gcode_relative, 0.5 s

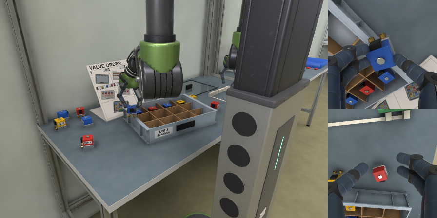R 288 -510 151, 0 0 -100, -100 0 0, 44, tips 0 -31 146, 12 30 147, -12 30 147. L 421 81 134, 0 0 -100, 87 49 0, 34, tips 0 25 145, 12 -28 146, -12 -25 147. Base. Camera -319 583 512, 66 -63 -41, -69 -73 1

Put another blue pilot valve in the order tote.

T1 G91 G1 X0.3 Y-0.3 Z-0.3 A0.0 B0.0 C0.0 S43.2
T2 G91 G1 X-23.3 Y-113.4 Z13.0 A0.4 B0.1 C15.8 S19.0
